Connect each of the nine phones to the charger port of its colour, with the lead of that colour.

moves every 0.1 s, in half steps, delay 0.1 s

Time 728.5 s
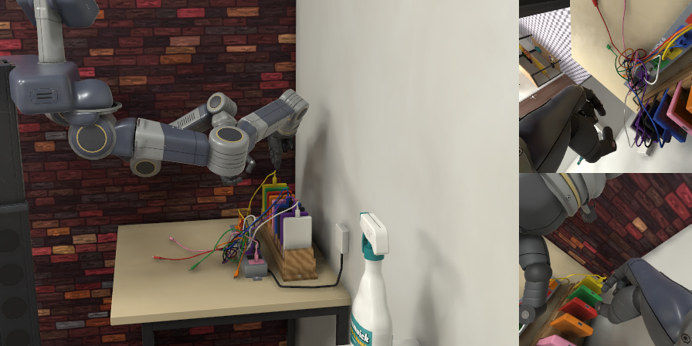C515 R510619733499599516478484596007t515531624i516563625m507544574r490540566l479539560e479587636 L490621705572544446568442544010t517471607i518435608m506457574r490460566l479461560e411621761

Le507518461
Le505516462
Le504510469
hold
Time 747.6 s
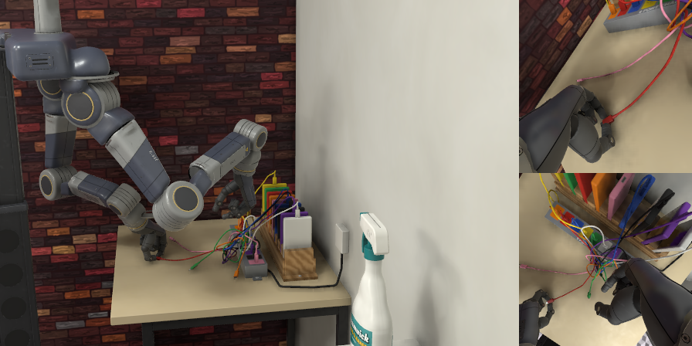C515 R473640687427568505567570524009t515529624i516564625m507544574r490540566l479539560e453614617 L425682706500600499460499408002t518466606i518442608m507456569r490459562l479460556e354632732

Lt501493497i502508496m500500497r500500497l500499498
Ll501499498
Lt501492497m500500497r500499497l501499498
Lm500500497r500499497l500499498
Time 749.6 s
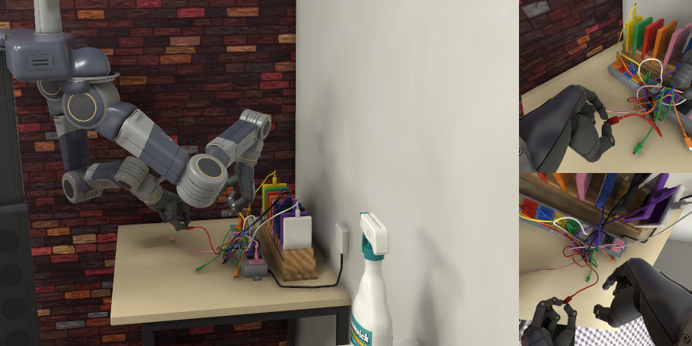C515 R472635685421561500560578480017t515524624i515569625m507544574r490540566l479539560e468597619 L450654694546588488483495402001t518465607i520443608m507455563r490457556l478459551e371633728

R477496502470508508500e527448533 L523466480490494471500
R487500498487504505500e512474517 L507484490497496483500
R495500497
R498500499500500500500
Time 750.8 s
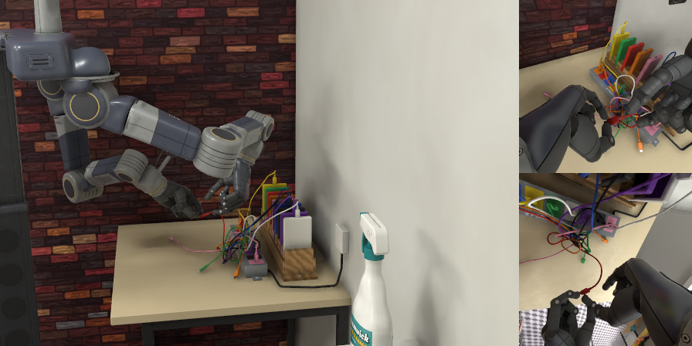C515 R468635685414551498546577457015t515526624i515568625m507544574r490540566l479539560e475585623 L458646690562573473480481404001t518465607i520443608m507455562r490457556l478459551e370633728

R490518489510520516500t501508498i501492498m500500497r500500497l500500498e492500465 L498500504475518506500
R490518489509518513500t500499500i500501500m500500501r499500500l501500500e492502470 L500500504475518506500
R493512492505512509500r500500501e495502482 L500502504473518505500
R494504499 L498500504475518506500t502492496
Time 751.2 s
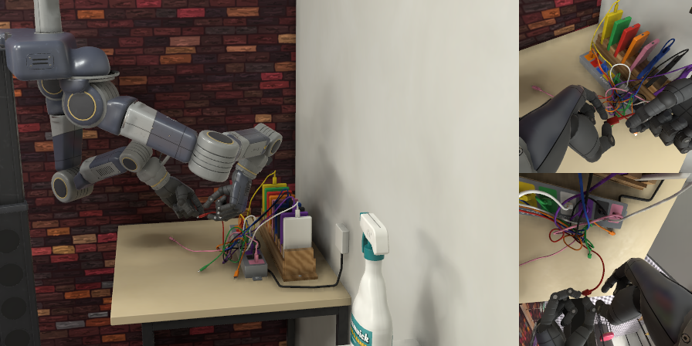C515 R466639683410540515530585457006t516532623i516562624m507544572r490540564l479539558e473585615 L458646690554569451469462413001t518465607i520443608m507455562r490457556l478459551e362633730

R494504513t500497501l500500501 L498498504485512504500
R491510523
R491514524
R492512521
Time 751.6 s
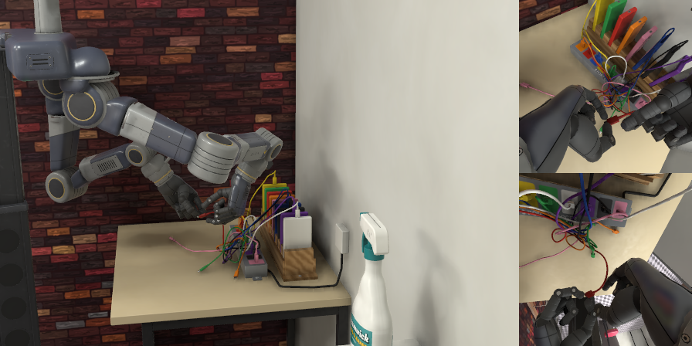C515 R465640685409538517528586457014t515526624i515567625m507544575r490540566l479539560e473586616 L458646690547564439463451421001t519465607i520443608m507455562r490457556l478459551e359633730

R495508515
R496504509
R497500505
hold
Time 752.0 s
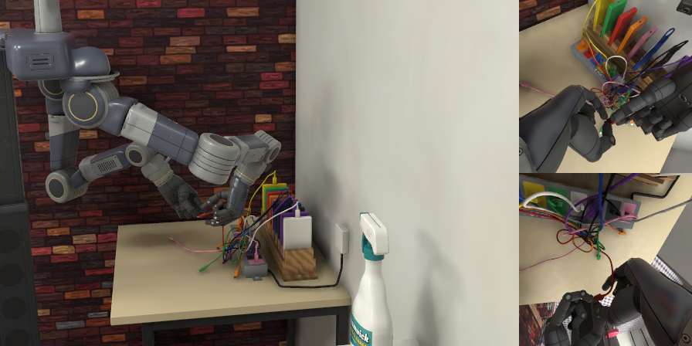C515 R464643688409538517528586457014t515526624i515567625m507544575r490540566l479539560e473587619 L458646690547564439463452421001t519465607i520443608m507455562r490457556l478459551e359633730

hold
hold
R497500501506494501500t500506500i500497500
R497502501513486502500
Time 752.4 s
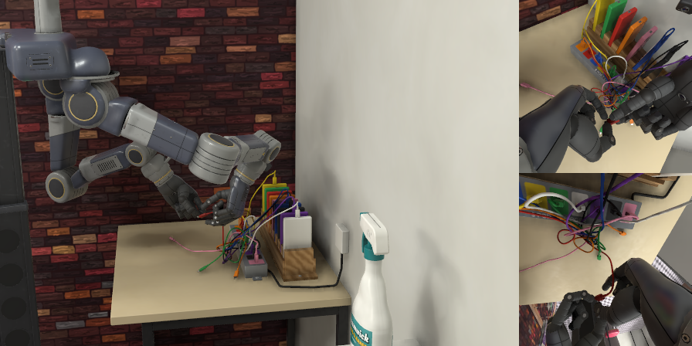C515 R464642689409538517528586457014t515526624i515567625m507544575r490540566l479539560e473587620 L458646690547564439463452421001t519465607i520443608m507455562r490457556l478459551e359633730

R496502503514484502500i500497500
R496502503513486502500t500505500i500497500
R497500501509492500500t500504500i500497500
Rt500504500i500497500
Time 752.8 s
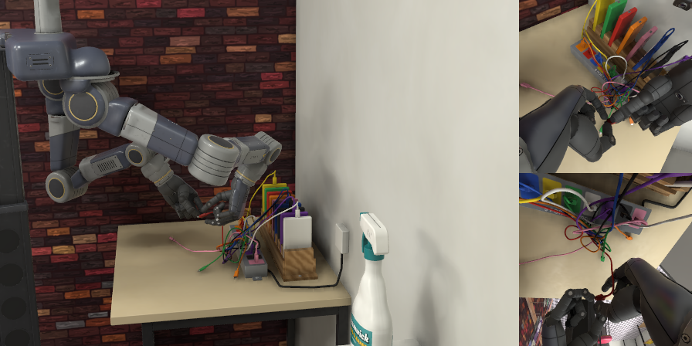C515 R464643689407536511531590468006t515532624i515564625m507544575r490540566l479539560e473588620 L458646690547564439463452421001t519465607i520443608m507455562r490457556l478459551e359633730

Rt500505500i500496501
Rt499501500
Rt500499500i501495500
Ri501493500
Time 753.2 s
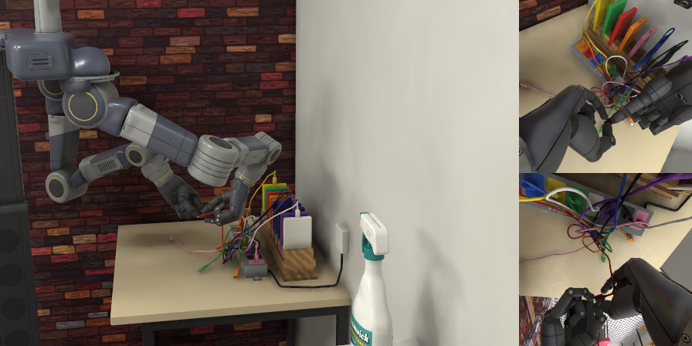C515 R464643689407536510531590470001t515536625i515560626m507544575r490540566l479539560e473588619 L458646690547564439463452421001t519465607i520443608m507455562r490457556l478459551e359633730

Ri501493500
Ri501493499
Ri501494499
Rt500507498i501493498m500500499l500500499
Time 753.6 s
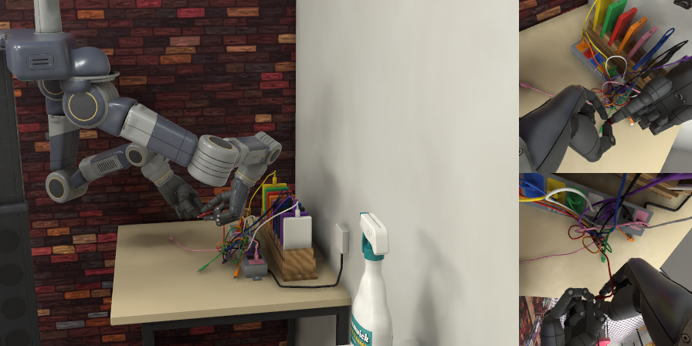C515 R464643689407536510531590470000t515534625i516554626m507544575r490540566l479539560e473588619 L458646690547564439463452421001t519465607i520443608m507455562r490457556l478459551e359633730

Rt500512497i501490497m500500497r500500498l500500498
Rt501515495i502487495r500500497l501500497
Rm500500497
Rt501514496m500500497r500500497l501501497 Lt500493496i500505498
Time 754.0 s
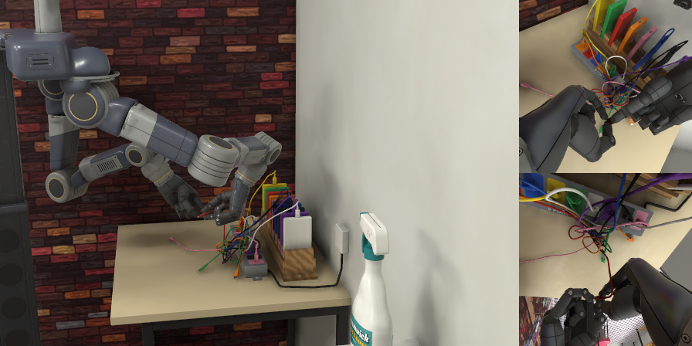C515 R464643689407536510531590470000t515535625i516552626m507544572r490540564l479539558e473588619 L458646690547564439463452421001t519465607i520444607m507455562r490457556l478459551e359633730

Rm500500497r500500497 Lt500497498i500502499
Rm500500497l500500498 Lt500501500i500499500
Rm500500497r500500497l500500498 Lt500502500i500498500
Lt500504500i500496500
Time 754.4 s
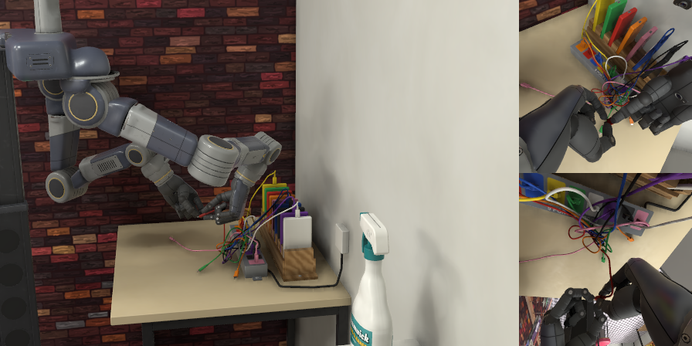C515 R464643689407536510531590470000t515536625i516552626m507544569r490540561l479540555e473588619 L458646690547564439463452421002t518466607i519444607m507455562r490457556l478459551e359633730

Rm500500497r500501497l500501498 L497498501t500505500i500495500
Li499494501m500501505r500500503l501501503
Rm500500497l500501498 Lm500502507r500502506l500501503
Rr499501499 Lt499500499m500501508r500501504l501503504
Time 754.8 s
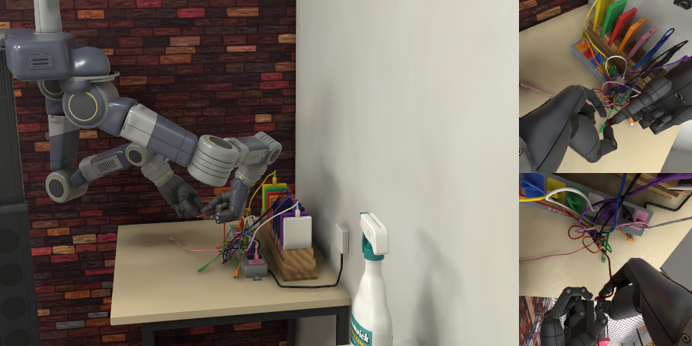C515 R464643689407536510531590470000t513536625i516552626m507544565r491540558l479540553e473588619 L458646690547564439463452421009t519471607i519439607m507455563r490457557l478459552e359633730

L495498502i499499500m499500506r501503504l501502503
Rm500501499r499501499l500501499 L492496503i499499500m499500505r500501505l501501503
L489492510
R500498500 L484488515m500500502r500500502l500500502
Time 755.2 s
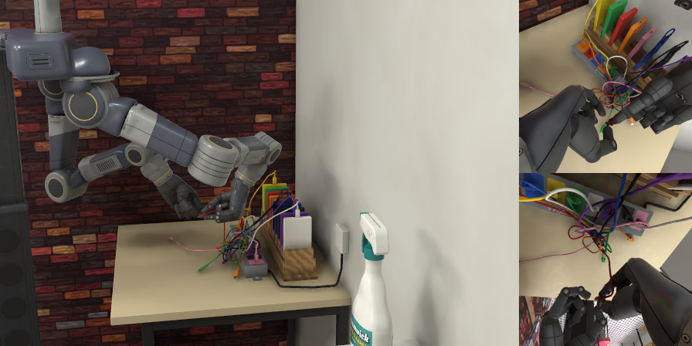C515 R464643689407536510531590470000t513536625i516552626m507544564r490541557l478541552e473588619 L458646690547564439463452421010t518471606i518436607m506456572r490460562l479461556e359633730

R507494499r500502499 L477484520r500500501
R514490498500498500500 L474480523l500500502
R515488501504492495500 L481484517
R513486506513482491500e509482504
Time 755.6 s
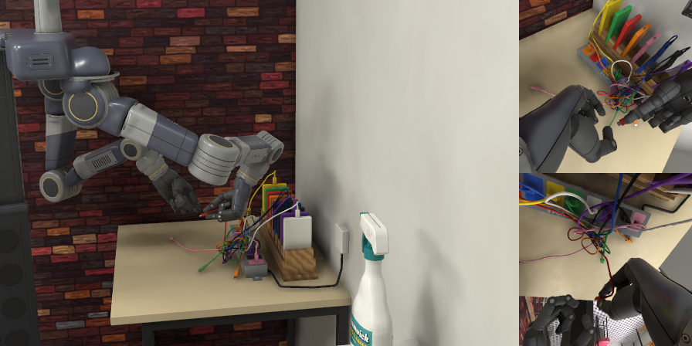C515 R466642689407536510531590470000t513536625i516552626m507545563r490543556l478542551e473588620 L453642694547564439463452421010t518471606i518435608m506457574r490460566l478461559e354633730

R515482516522470482500e511476505
R518482522527462475500
R519482529531458473500
R518482533532458471500
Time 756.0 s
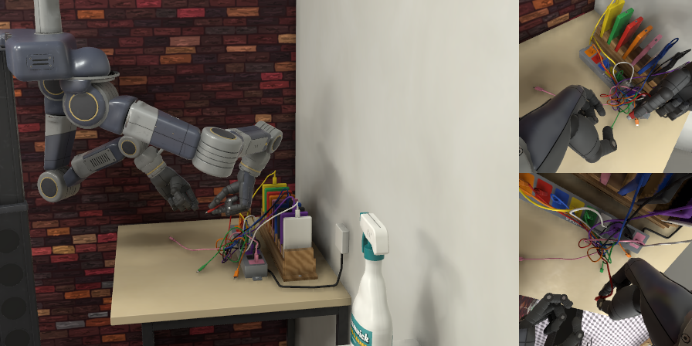C515 R470639691411546497546588491000t513536625i516552626m507545563r490543556l478542551e475583621 L453641695547564439463452421010t518471606i518435608m506457574r490460566l478461560e354633730

R519480535530458470500
R519480538530458470500
R522482542530460470500e507480508
R524482543527460471500e506482510 L497498501498498499500
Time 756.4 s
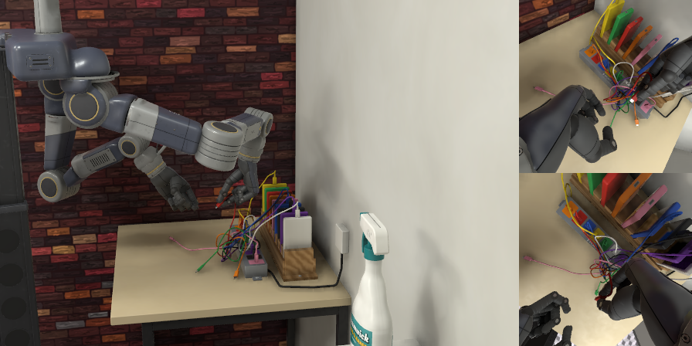C515 R475636698427566484561574528000t513536625i516552626m507545563r490543556l478542551e476581622 L453641695547564439463452421010t518471606i518435608m506457574r490460566l478461560e354633730

R525480545525458470500e505488513 L497492505489496504500
R525478550525456470500e504492515 L499486511478494509500
R527480551525456472500e505490518 L507484517463488518500
R527480551523456471500 L515486520451484523500
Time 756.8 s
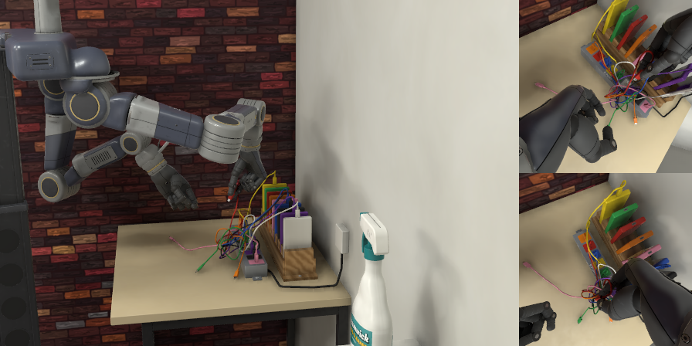C515 R482633708450584479561551561000t513536624i516552626m507545563r490543556l478542551e478577625 L453640696547560435467444424010t518471606i518435608m506457574r490460566l478461560e354633730

R529480551521456470500 L525488521446482525500
R531482550520456467500 L532488522446482525500
R532484549518456467500 L544488523446482525500
R529484547516456468500 L551486524449484522500
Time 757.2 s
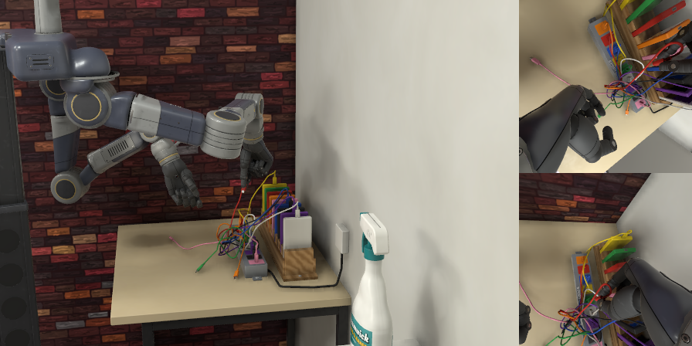C515 R490629719478596481545528585000t513536624i516552626m507545563r490543556l478542551e478576629 L458637700547541422488415449010t518471606i518435608m506457574r490460566l478461560e364633729

R519490529510472478500 L534490516468490516500
L513496506488496506500
L498498499
hold
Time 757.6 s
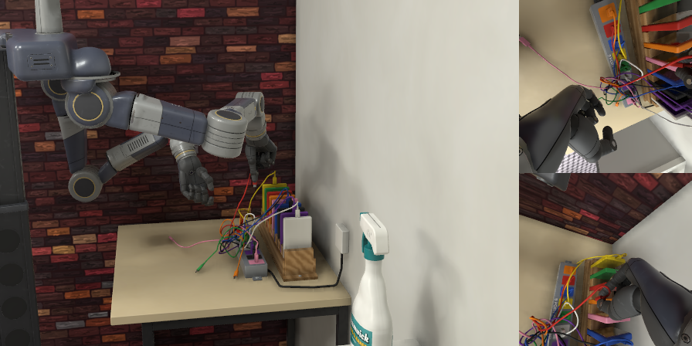C515 R495628726497599485529515595000t513536624i516552626m507545563r490543556l478542551e478576632 L466634704550526417502404471010t518471606i518435608m506457574r490460566l478461560e373632731

R496498498
hold
hold
hold
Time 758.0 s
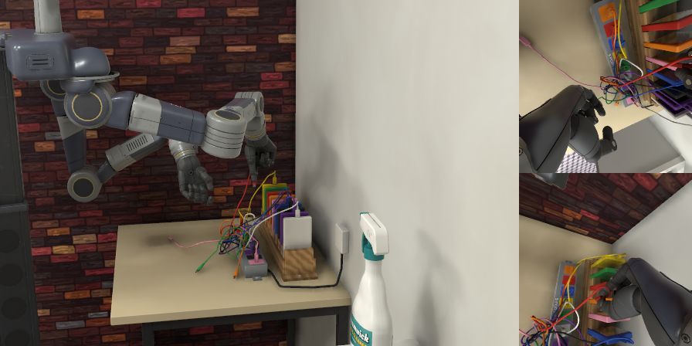C515 R495627726497599485529515594000t513536624i516552626m507545563r490543556l478542551e478576631 L466634703550526417502404471010t518471606i518435608m506457574r490460566l478461560e373632730

hold
hold
hold
hold
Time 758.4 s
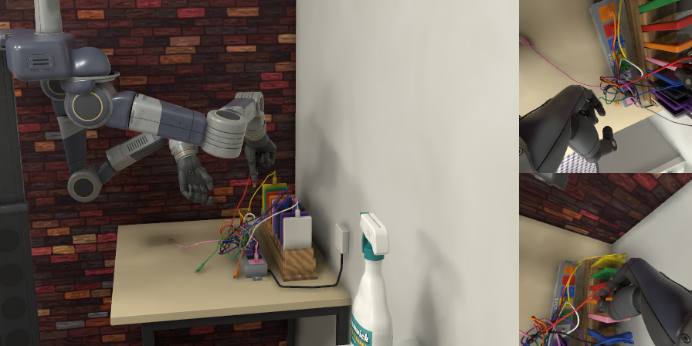C515 R495628726497599485529515594000t513536624i516552626m507545563r490543556l478542551e478576632 L466634704550526417502404471010t518471606i518435608m506457574r490460566l478461560e373632730

hold
hold
hold
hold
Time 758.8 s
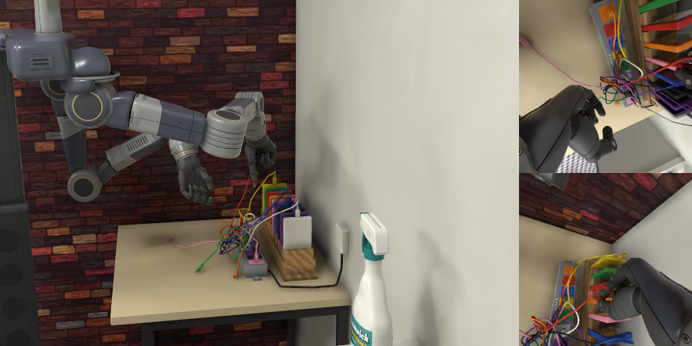C515 R495628726497599485529515594000t513536624i516552626m507545563r490543556l478542551e478576632 L466634704550526417502404471010t518471606i518435608m506457574r490460566l478461560e373632730

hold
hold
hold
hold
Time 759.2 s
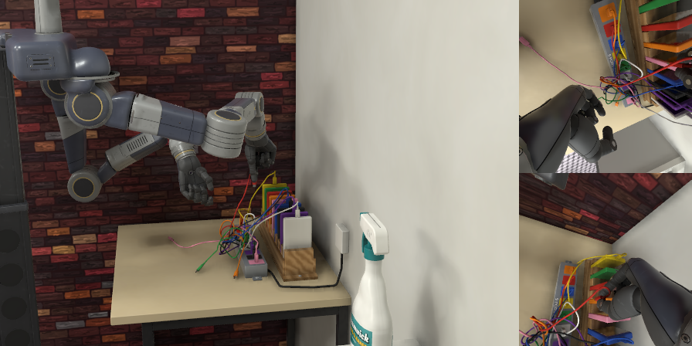C515 R495628726497599485529515594000t513536624i516552626m507545563r490543556l478542551e478576632 L466634704550526417502404471010t518471606i518435608m506457574r490460566l478461560e373632730

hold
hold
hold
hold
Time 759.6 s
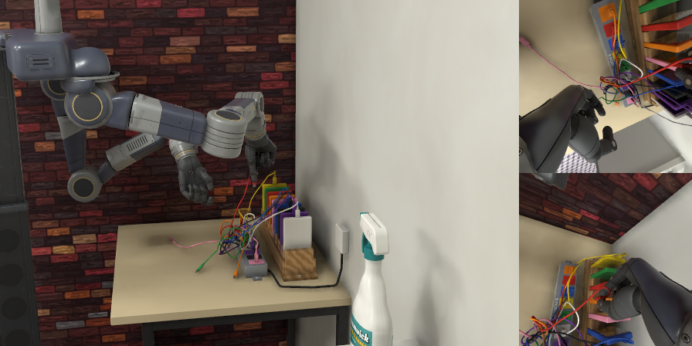C515 R495628726497599485529515594000t513536624i516552626m507545563r490543556l478542551e478576632 L466634704550526417502404471010t518471606i518435608m506457574r490460566l478461560e373632730

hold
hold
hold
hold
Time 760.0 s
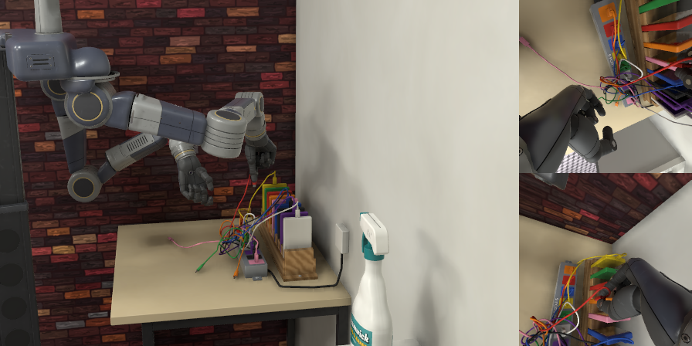C515 R495628726497599485529515594000t513536624i516552626m507545563r490543556l478542551e478576632 L466634704550526417502404471010t518471606i518435608m506457574r490460566l478461560e373632730

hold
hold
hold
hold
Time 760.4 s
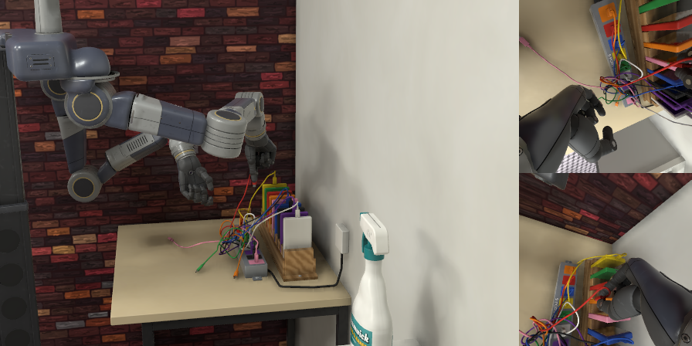C515 R495628726497599485529515594000t513536624i516552626m507545563r490543556l478542551e478576632 L466634704550526417502404471010t518471606i518435608m506457574r490460566l478461560e373632730

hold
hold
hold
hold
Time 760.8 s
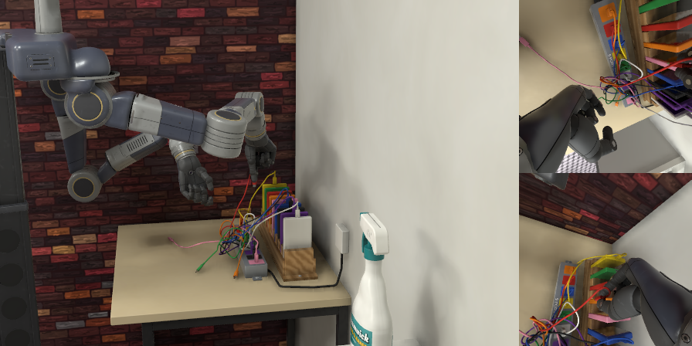C515 R495628726497599485529515594000t513536624i516552626m507545563r490543556l478542551e478576632 L466634704550526417502404471010t518471606i518435608m506457574r490460566l478461560e373632730

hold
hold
R515496520505480485500e501492507 L534494512479494512500
R532492540512460470500 L570486525458490527500
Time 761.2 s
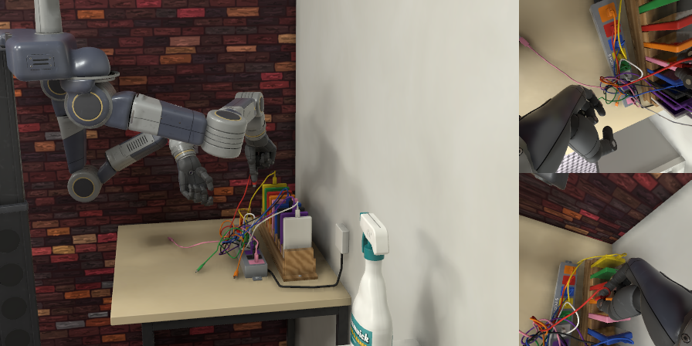C515 R495628726497599485529515594000t513536624i516552626m507545563r490543556l478542551e478576632 L466634704550526417502404471010t518471606i518435608m506457574r490460566l478461560e373632730

R545496546513454464500 L581484530450490531500
R548504543511458463500 L572486526450490531500
R547508531508470473500 L547488518458492527500
R538512518505484485500 L523490509471496519500
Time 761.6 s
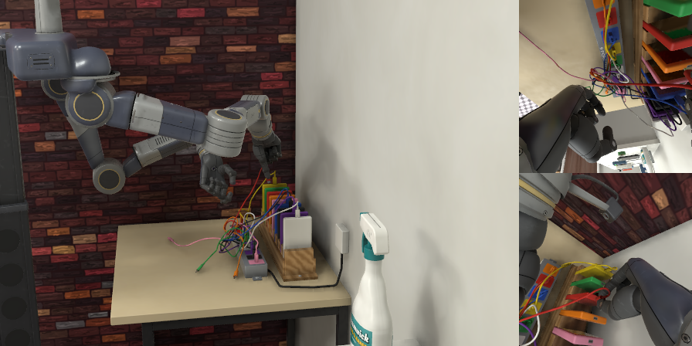C515 R505627735524597496501503600000t513536624i516552626m507545563r490543556l478542551e478577635 L482631709552508415524403505010t518471606i518435608m506457574r490460566l478461560e391627735

R519516507 L506496501484498510500
R504516502501498498500
R498510499 L498500499
hold
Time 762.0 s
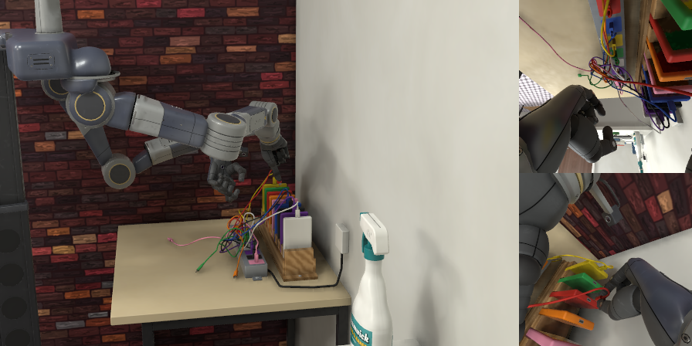C515 R511631738530595500494502600000t513536624i516552626m507545563r490543556l478542551e477579638 L485629710553501416533408520010t518471606i518435608m506457574r490460566l478461560e395625736

hold
hold
hold
hold
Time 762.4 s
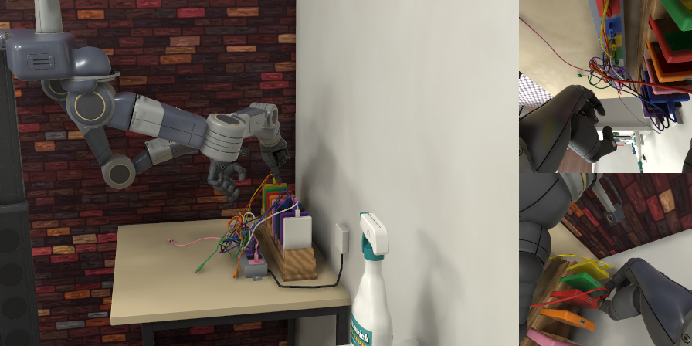C515 R511631738530595500494502600000t513536624i516552626m507545563r490543556l478542551e477580638 L485630710554501416533408519010t518471606i518435608m506457574r490460566l478461560e395625736

hold
hold
R500500500502504510500
R504502500503508521500
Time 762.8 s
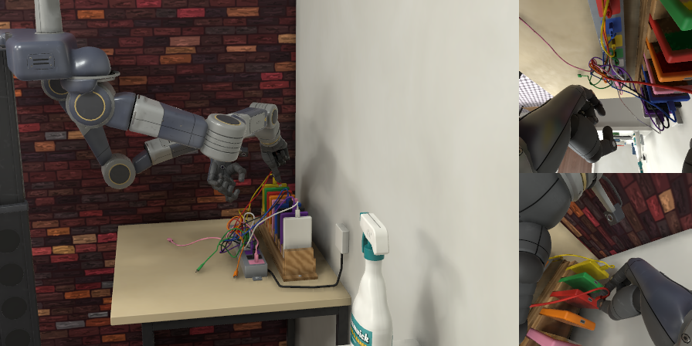C515 R511631738530595500494502600000t513536624i516552626m507545563r490543556l478542551e477580638 L485630710554501416533408519010t518471606i518435608m506457574r490460566l478461560e395625736

R504502500503510526500
R504502500501510525500e498498519
R504502500500510522500
R505502498501512521500
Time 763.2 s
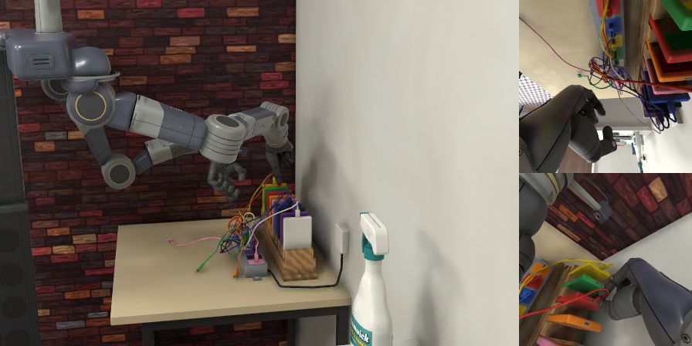C515 R512632738513599501500499600000t513536624i516552626m507545563r490543556l478542551e477580641 L485630710554501416533408519010t518471606i518435608m506457574r490460566l478461560e395625736

R503504499501514521500
R503504499499514520500
R503502499499508515500
R502500501500502509500
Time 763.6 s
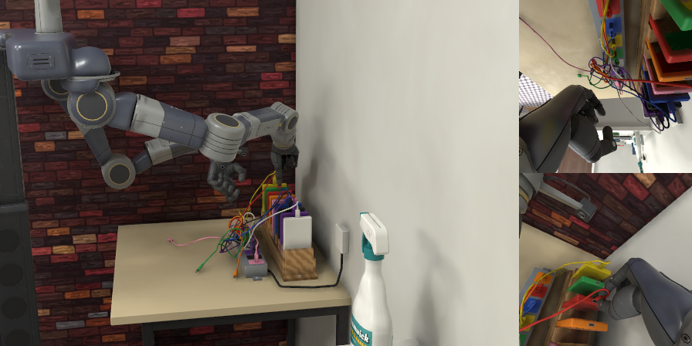C515 R513633738497600500510500599000t513536624i516552626m507545563r490543556l478542551e476581644 L485630710554501416533407519010t518471606i518435608m506457574r490460566l478461560e395625736

hold
hold
hold
hold
R499500497496488503500
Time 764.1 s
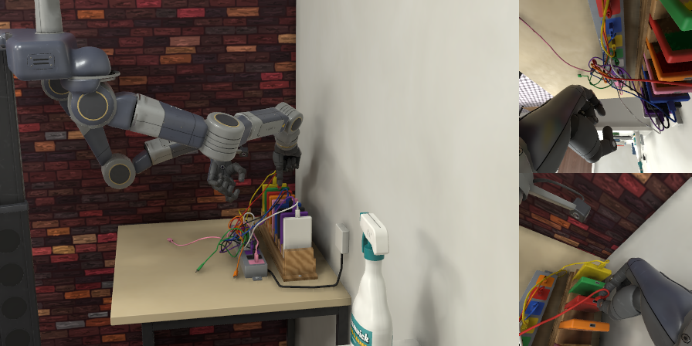C515 R513634738493600501511500599000t513536624i516552626m507545563r490543556l478542551e476581646 L485630710554501416533408519010t518471606i518435608m506457574r490460566l478461560e395625736

R501502498496476505500
R497500501498480504500
R496500500
hold
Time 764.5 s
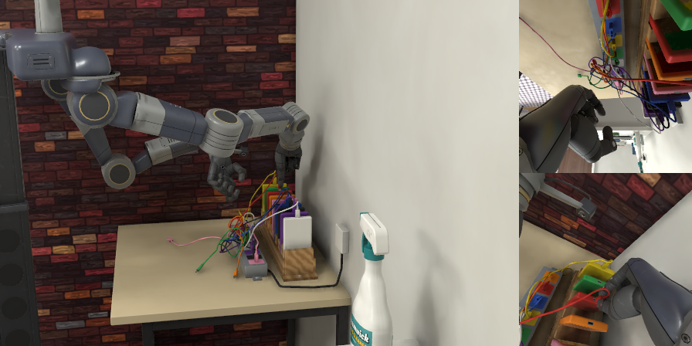C515 R513634738491600498499502600000t513536624i516552626m507545563r490543556l478542551e475579651 L485630710554501416533408519010t518471606i518435608m506457574r490460566l478461560e395625736

hold
hold
hold
R496498498
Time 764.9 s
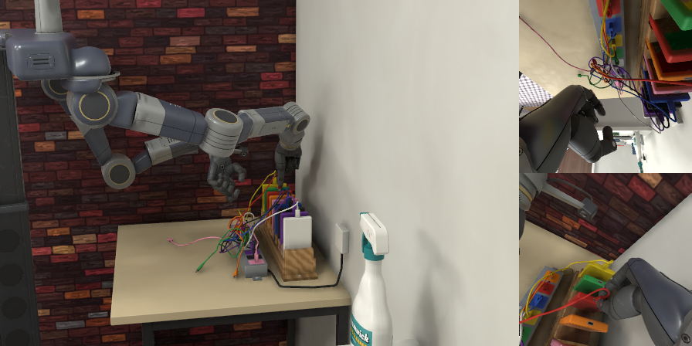C515 R513634738491600498499502600000t513536624i516552626m507545563r490543556l478542551e475579651 L485630710554501416533407519010t518471606i518435608m506457574r490460566l478461560e395625736

hold
hold
R496498498501498498500
R496498500502496496500
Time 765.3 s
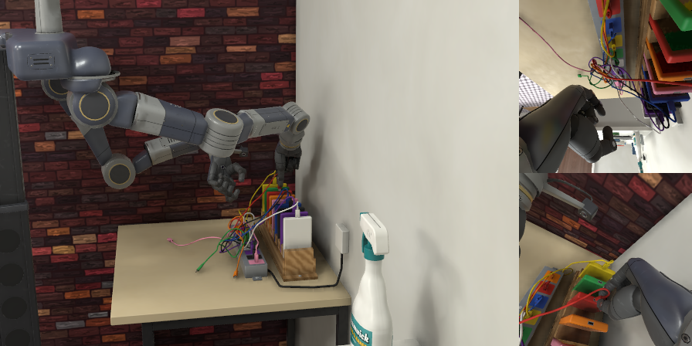C515 R513634738491600498499502600000t513536624i516552626m507545563r490543556l478542551e475580651 L485630710554501416533408519010t518471606i518435608m506457574r490460566l478461560e395625736

hold
R496500498
R496502498
hold
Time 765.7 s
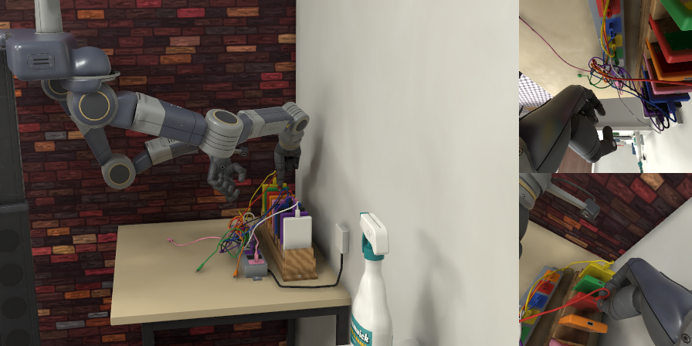C515 R513634738493600498497501600000t513536624i516552626m507545563r490543556l478542551e475580651 L485630710554501416533408519010t518471606i518435608m506457574r490460566l478461560e395625736

R496502498
R496504498499500497500
hold
hold
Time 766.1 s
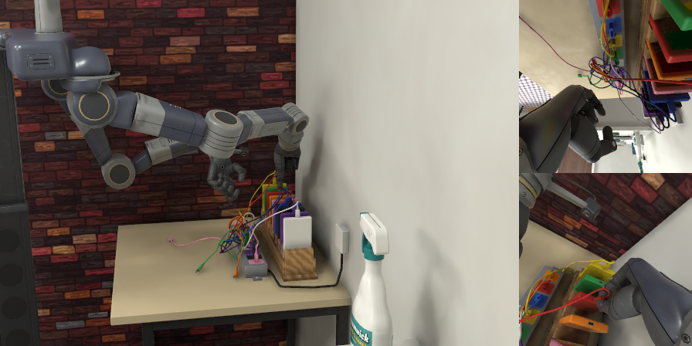C515 R513635738493600498497502600000t513536624i517552626m507545563r490543556l478542551e475580650 L485630710554501416533407519010t518471606i518435608m506457574r490460566l478461560e395625736

hold
R499498497500502500500
R498496499500504500500
R500496500500506500500
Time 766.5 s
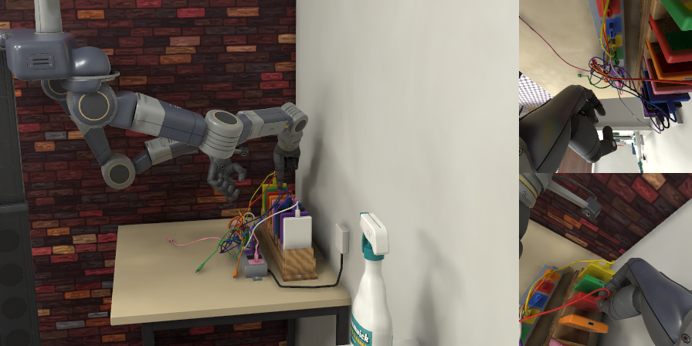C515 R513635738494600498498502600000t513536624i516552626m507545563r490543556l478542551e475580650 L485630710554501416533408519010t518471606i518435608m506457574r490460566l478461560e395625736

hold
R498498499500502500500
R498500499
R498502499
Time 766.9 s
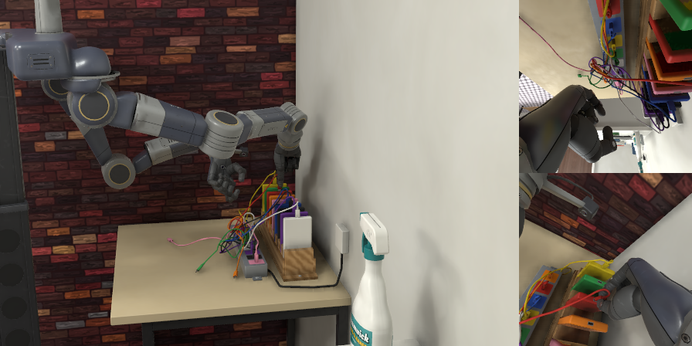C515 R513634738494600498500502600000t513536624i517552626m507545563r490543556l478542551e475580650 L485630710554501416533407519010t518471606i518435608m506457574r490460566l478461560e395625736

R496504498
hold
hold
hold
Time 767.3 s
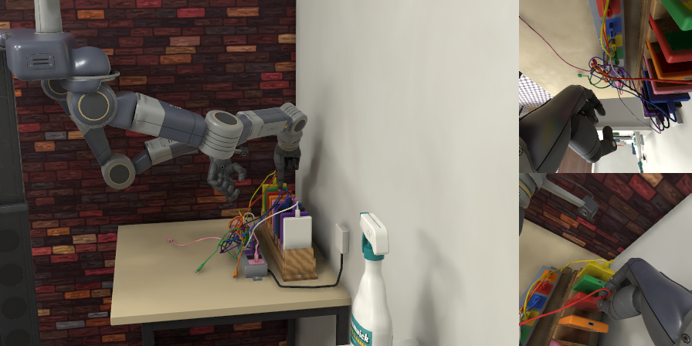C515 R513635738494600498501502600000t513536624i517552626m507545563r490543556l478542551e475580650 L485630710554501416533407519010t518471606i518435608m506457574r490460566l478461560e395625736

R498500499500502500500
R498498499500506500500
R498496499500508500500
R498496499500506500500
